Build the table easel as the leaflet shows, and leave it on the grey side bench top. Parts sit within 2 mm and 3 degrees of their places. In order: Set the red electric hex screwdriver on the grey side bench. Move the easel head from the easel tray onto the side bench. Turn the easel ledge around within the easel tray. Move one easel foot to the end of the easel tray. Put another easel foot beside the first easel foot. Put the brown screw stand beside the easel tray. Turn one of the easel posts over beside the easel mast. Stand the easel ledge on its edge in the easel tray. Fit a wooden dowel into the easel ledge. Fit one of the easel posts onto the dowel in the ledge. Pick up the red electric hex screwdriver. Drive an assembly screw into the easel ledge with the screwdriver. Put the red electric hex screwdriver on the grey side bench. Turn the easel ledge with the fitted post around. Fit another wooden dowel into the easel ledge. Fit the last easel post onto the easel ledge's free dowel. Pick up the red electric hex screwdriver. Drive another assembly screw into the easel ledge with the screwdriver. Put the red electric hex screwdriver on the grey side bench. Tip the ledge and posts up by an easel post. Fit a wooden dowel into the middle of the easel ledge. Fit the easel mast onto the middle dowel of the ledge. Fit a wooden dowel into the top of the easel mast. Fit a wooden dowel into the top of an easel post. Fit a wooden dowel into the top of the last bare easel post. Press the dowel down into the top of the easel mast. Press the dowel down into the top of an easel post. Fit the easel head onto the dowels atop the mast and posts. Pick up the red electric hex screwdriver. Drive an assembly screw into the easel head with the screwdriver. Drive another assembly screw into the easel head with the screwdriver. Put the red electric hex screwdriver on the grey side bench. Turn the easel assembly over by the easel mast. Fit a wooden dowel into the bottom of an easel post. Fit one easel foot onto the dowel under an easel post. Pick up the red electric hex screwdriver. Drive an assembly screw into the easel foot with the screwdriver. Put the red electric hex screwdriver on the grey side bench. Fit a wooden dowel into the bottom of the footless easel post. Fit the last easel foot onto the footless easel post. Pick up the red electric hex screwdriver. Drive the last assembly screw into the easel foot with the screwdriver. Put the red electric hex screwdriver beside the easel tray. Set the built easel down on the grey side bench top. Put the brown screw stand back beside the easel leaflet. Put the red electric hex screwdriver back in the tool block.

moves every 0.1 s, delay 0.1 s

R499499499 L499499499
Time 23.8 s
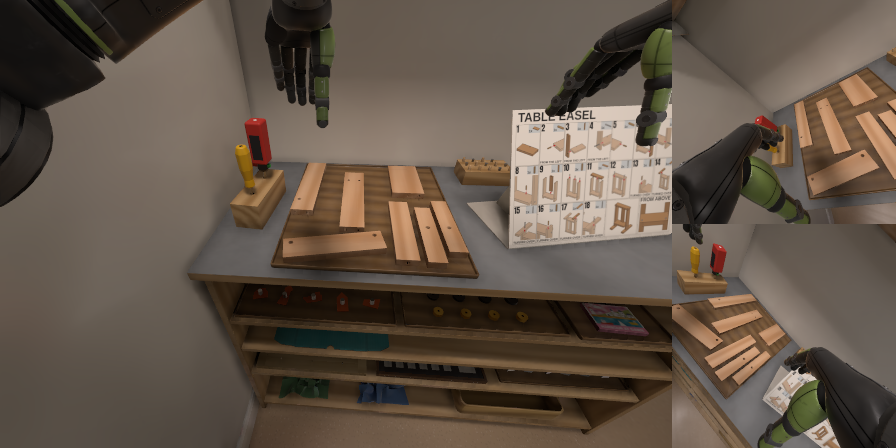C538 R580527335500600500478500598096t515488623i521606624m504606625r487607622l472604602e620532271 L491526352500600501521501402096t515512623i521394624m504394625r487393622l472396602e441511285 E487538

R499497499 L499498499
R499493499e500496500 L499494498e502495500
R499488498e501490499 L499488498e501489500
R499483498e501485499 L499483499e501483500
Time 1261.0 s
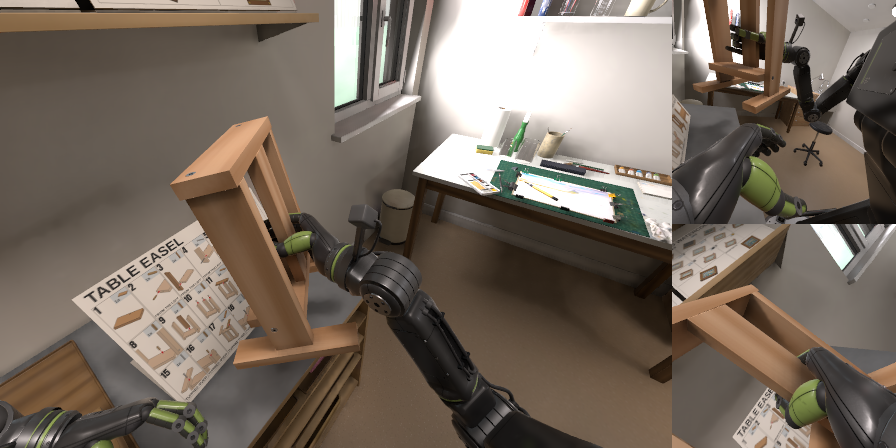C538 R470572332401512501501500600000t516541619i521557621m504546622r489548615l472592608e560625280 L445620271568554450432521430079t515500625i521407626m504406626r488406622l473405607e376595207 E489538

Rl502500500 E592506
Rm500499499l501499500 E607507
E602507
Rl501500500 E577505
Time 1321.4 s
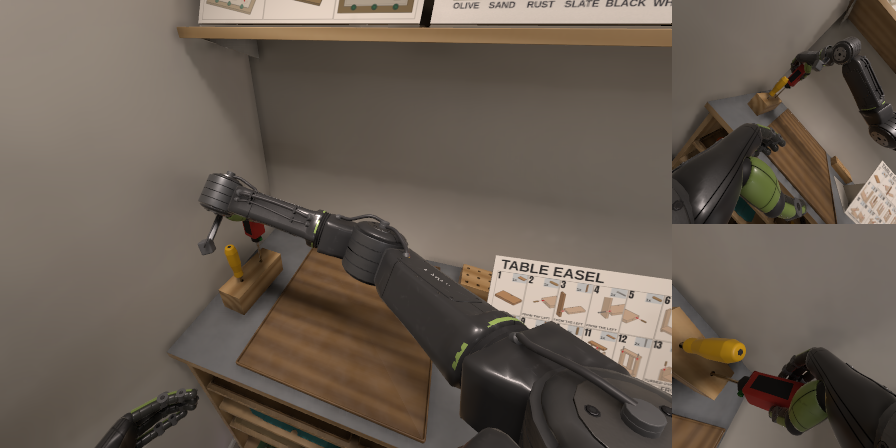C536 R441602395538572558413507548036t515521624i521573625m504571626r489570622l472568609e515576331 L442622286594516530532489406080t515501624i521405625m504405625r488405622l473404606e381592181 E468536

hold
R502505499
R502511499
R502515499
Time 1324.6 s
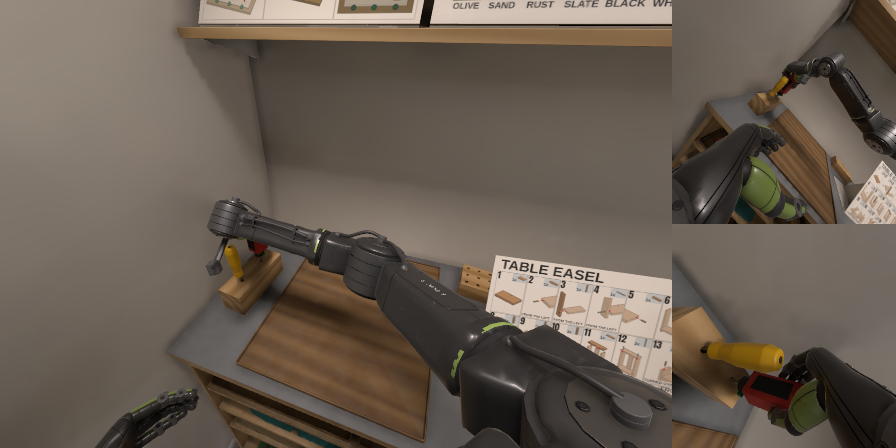C536 R441615395538572558413506548041t515518625i521575625m504573626r488572622l472571609e516582329 L442622286594516530532489406080t515501624i521405625m504405625r488405622l473404606e381592181 E468536

Rt500483499i500518500m500516499r500516500l500517500
Rt500488500i500511500m500512500
Rt500496500i500502499l501505500
Ri500498500m500501500
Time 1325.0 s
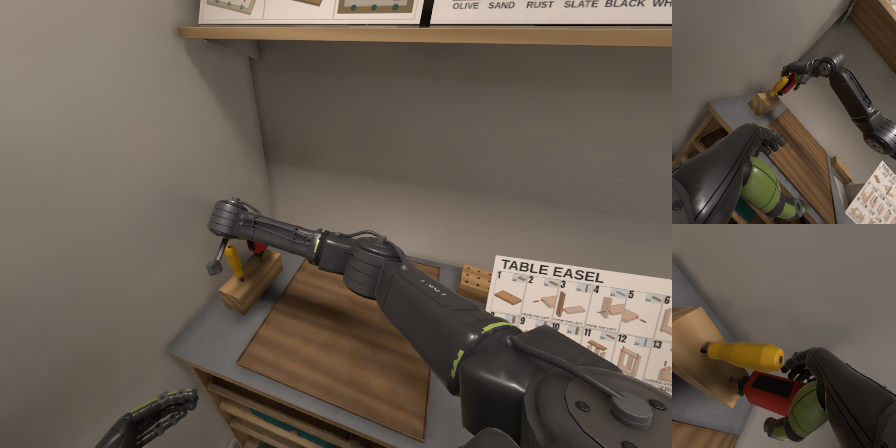C536 R441615395538572558413507549071t515503624i521590626m504589626r488588622l472588609e516582329 L442622286594516530532489406080t515501624i521405625m504405625r488405622l473404606e381592181 E468536

Rl500502499
Rt500501500
hold
Rl500501500
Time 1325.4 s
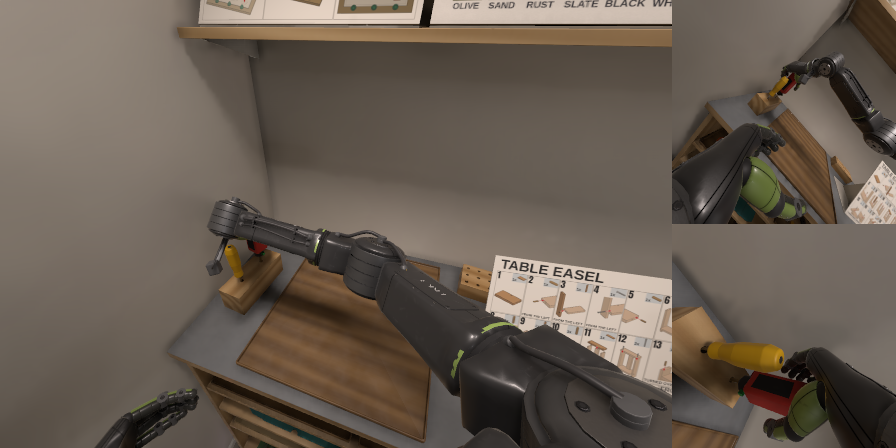C536 R441615395538572558413507549069t515505624i521588626m504589626r488589622l473590608e516582329 L442622286594516530532489406080t515501624i521405625m504405625r488405622l473404606e381592181 E468536

hold
hold
R500493497
R498484493
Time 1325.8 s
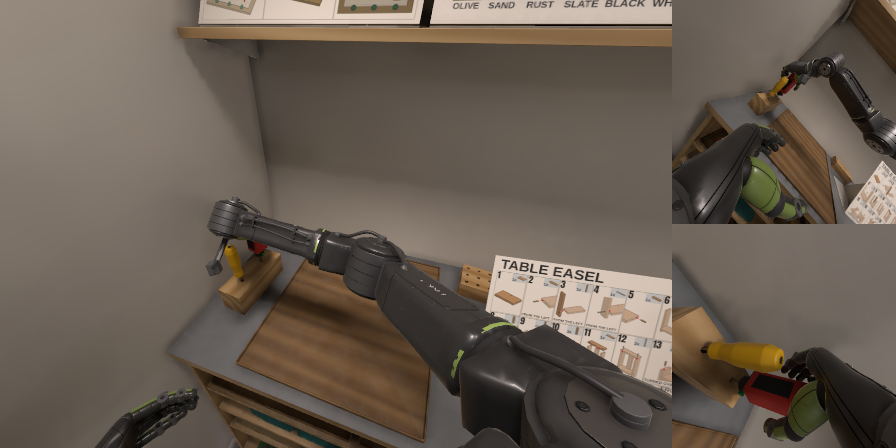C536 R441615395538572558413507549069t515505624i521588626m504589626r488589622l473591609e516582329 L442622286594516530532489406080t515501624i521405625m504405625r488405622l473404606e381592181 E468536

R495475489
R494470486
R494467484
R496468483
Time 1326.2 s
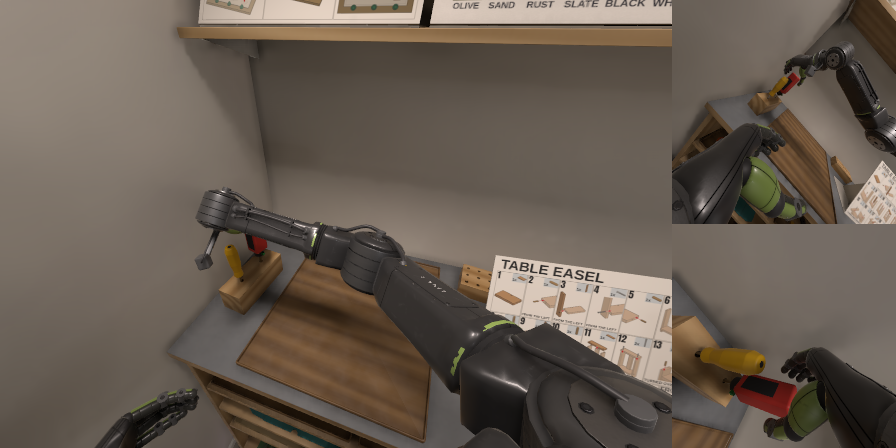C536 R438604390538572558413506548069t515505624i521588626m504589626r488589622l473591609e514578330 L442622286594516530532489406080t515501624i521405625m504405625r488405622l473404606e381592181 E468536

R503471479
R511476472500501500500
R517481469
R518484468
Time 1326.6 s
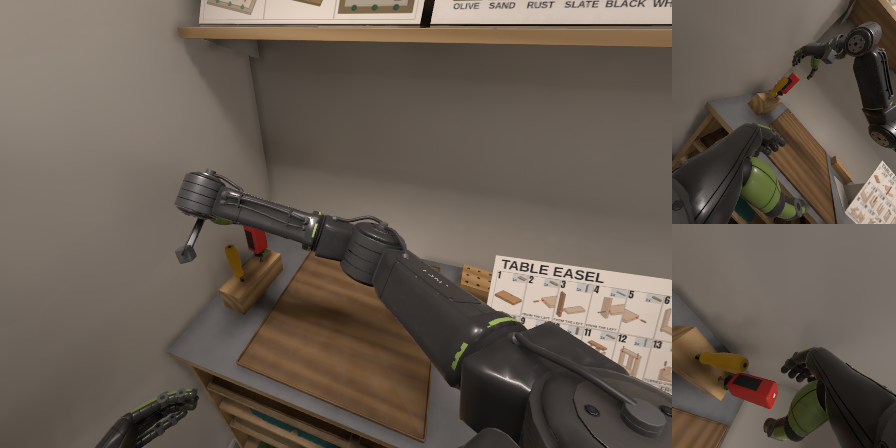C536 R440593379538572559413506549068t515505624i521588626m504589625r488589622l473591609e517576332 L442622286594516530532489406080t515501624i521405625m504405625r488405622l473404606e381592181 E468536

R516488473e510498504
R513491479
R509494486
R506496492
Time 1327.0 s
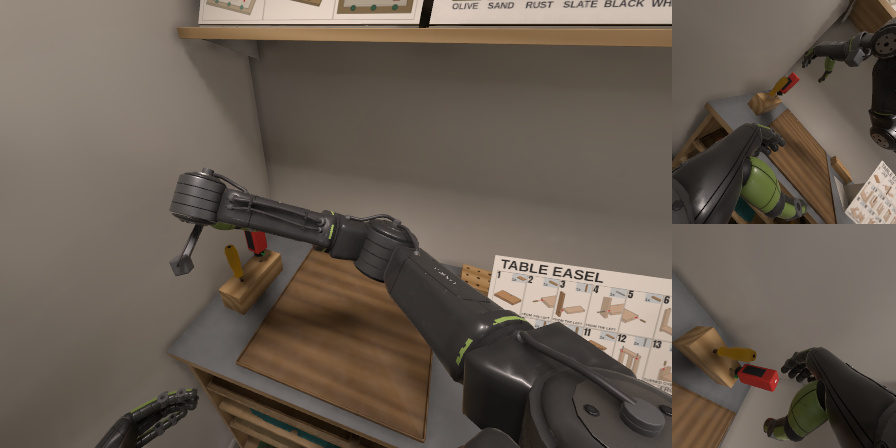C536 R446588369538572559413506549068t515505624i521588626m504589625r488589622l473591609e521576333 L442622286594516530532489406080t515501624i521405625m504405625r488405622l473404606e381592181 E468536

hold
R502498498
hold
hold
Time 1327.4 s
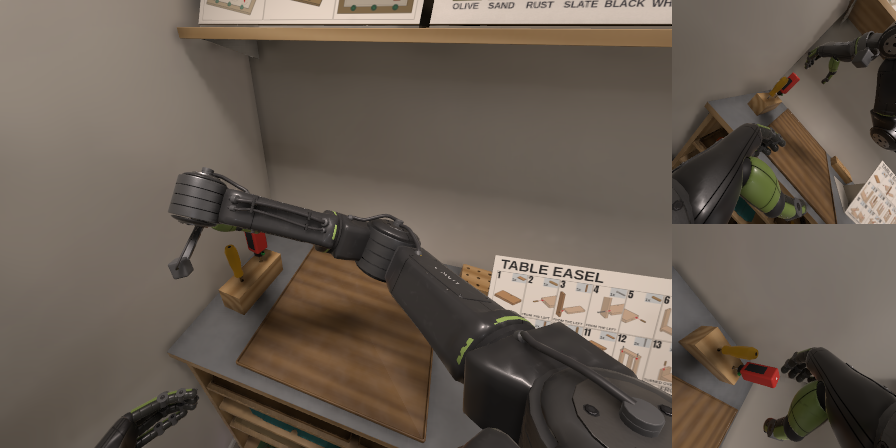C536 R447588367538572558413507549068t515505624i521588626m504589625r488589622l473591609e521576333 L442622286594516530532489406080t515501624i521405625m504405625r488405622l473404606e381592181 E468536

hold
E490500
E467500
E434500
E402500
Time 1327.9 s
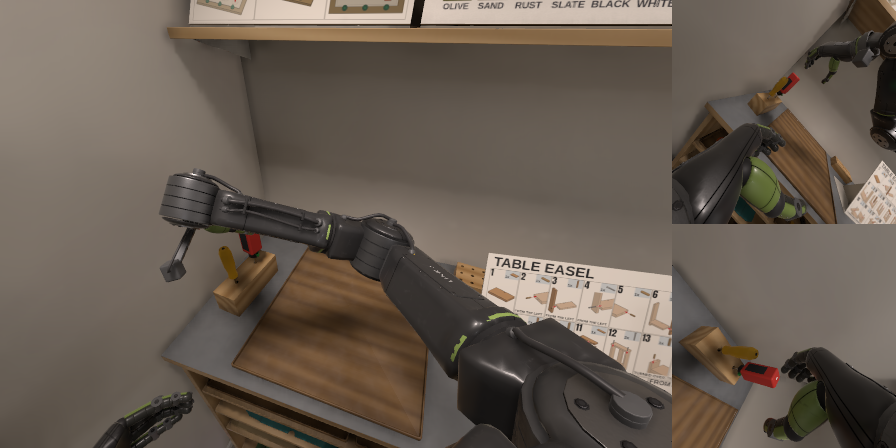C536 R436588363534572561410507542068t515505624i521588626m504589625r488589622l473591609e513576334 L437622282591516537539489408080t515501624i521405625m504405625r488405622l473404606e385592172 E464536

E379500
E370500
E375500
E395500
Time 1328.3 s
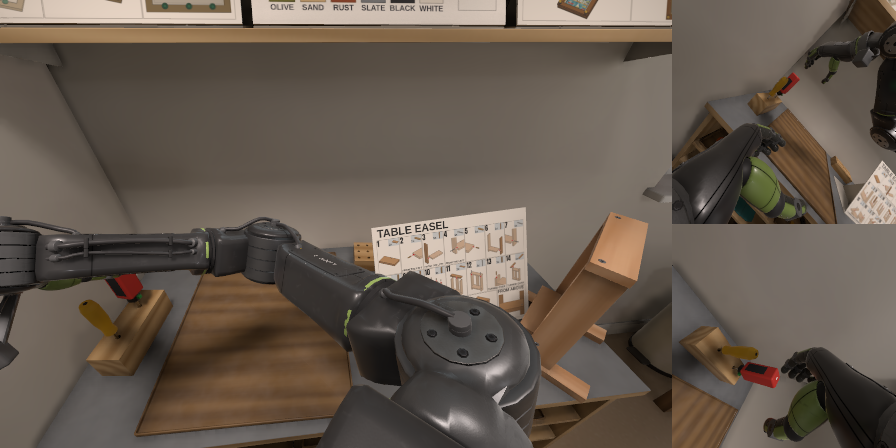C536 R377588315500572570400507493068t515505624i521588626m504589625r488589622l473591609e458576328 L418622245562516577579489439080t515501624i521405625m504405625r488405622l473404606e426592124 E434536

E427500
R501499501
hold
hold
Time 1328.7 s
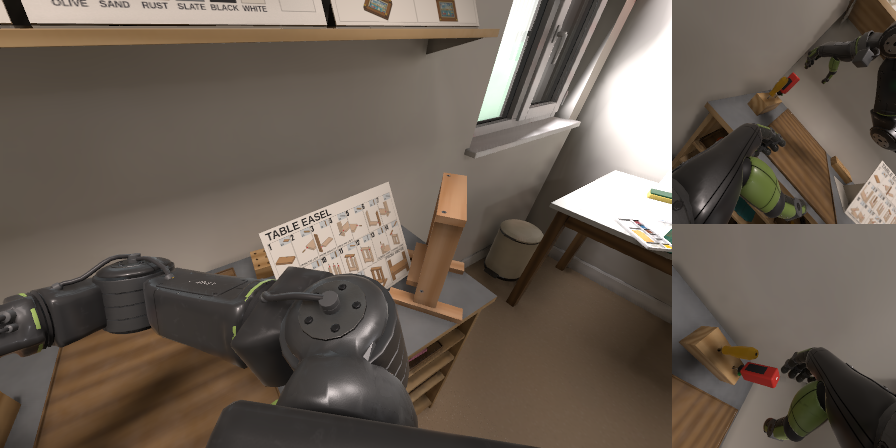C536 R356588274478572566408507462068t515505624i521588626m504589625r488589622l473591609e429576311 L416622220535516592594489466080t515501624i521405625m504405625r488405622l473404606e461592107 E417536

hold
hold
hold
hold
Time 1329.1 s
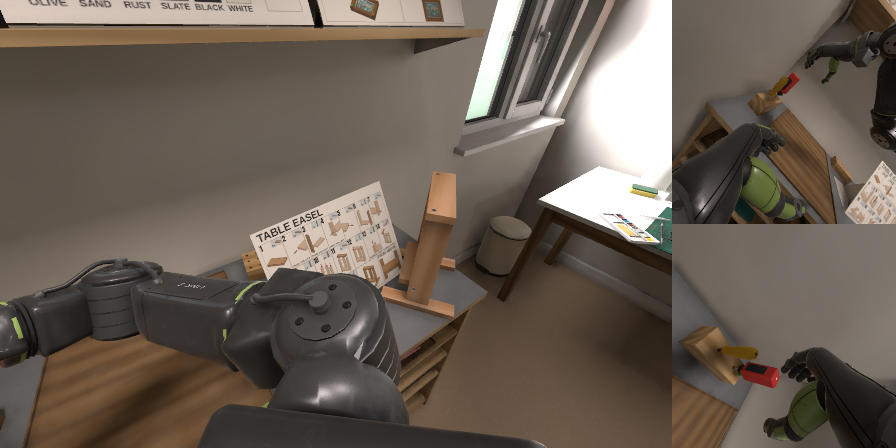C536 R356588272478572566408507461068t515505624i521588626m504589625r488589622l473591609e428576310 L416622219534516593594489467080t515501624i521405625m504405625r488405622l473404606e462592106 E416536

hold
hold
hold
hold
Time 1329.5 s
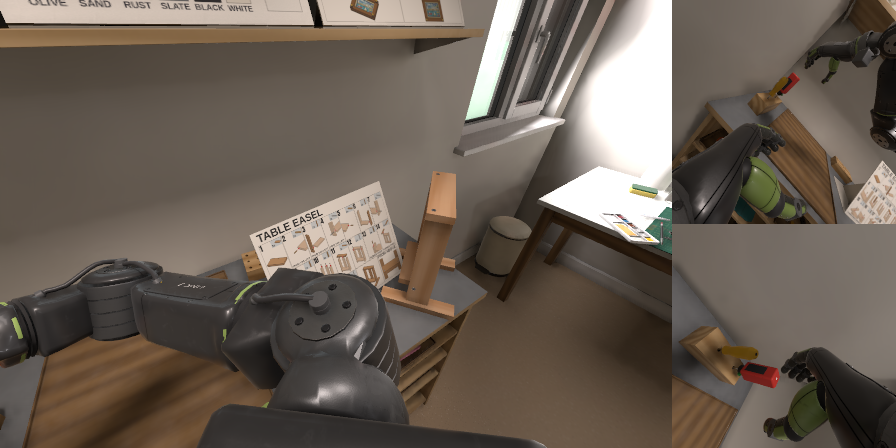C536 R356588272478572566408507461068t515505624i521588626m504589625r488589622l473591609e428576310 L416622219534516593594489467080t515501624i521405625m504405625r488405622l473404606e462592106 E416536

hold
hold
hold
hold
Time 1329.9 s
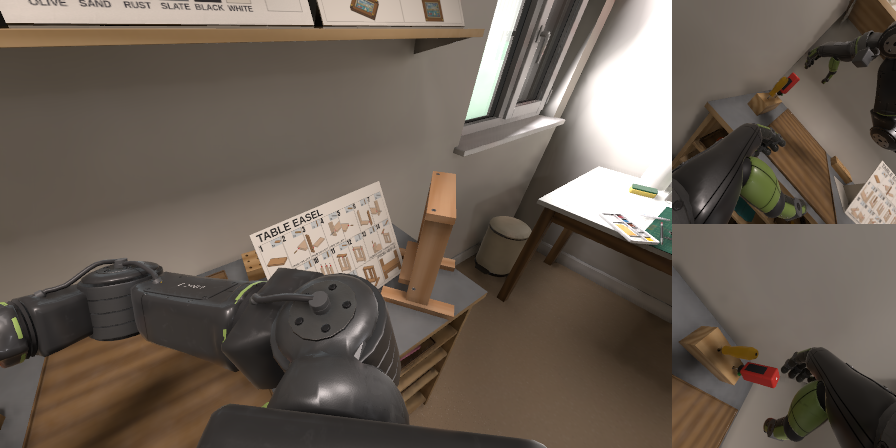C536 R356588272478572566408507461068t515505624i521588626m504589625r488589622l473591609e428576310 L416622219534516593594489467080t515501624i521405625m504405625r488405622l473404606e462592106 E416536

done
